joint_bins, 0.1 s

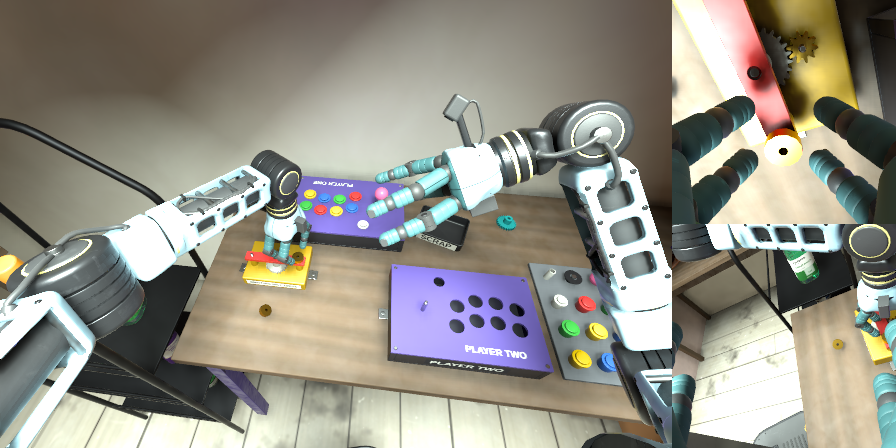R joints 21 39 -3 124 -79 86 -97, 403 -110 380, 7 89 -45, 85 -29 -44, 112, tips 19 -66 131, 19 66 131, -19 66 131, -19 -66 131. L joints 67 8 -81 55 68 -82 -167, 551 44 95, 0 0 -100, 83 -56 0, 32, tips 19 24 131, 19 -24 131, -19 -24 131, -19 24 131. Torso joints 786. Base. Head -7 50. Camera 130 -10 681, 63 -8 -77, -12 -99 0

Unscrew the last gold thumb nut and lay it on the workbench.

128 128 128 128 128 128 128 255 128 128 128 128 128 128 128 128 128 128 128 128 127 127 128 126 127 129 127 74 128 128 128 128 128 128 128 128 128 128 128 128 128 128 128 128 128 128
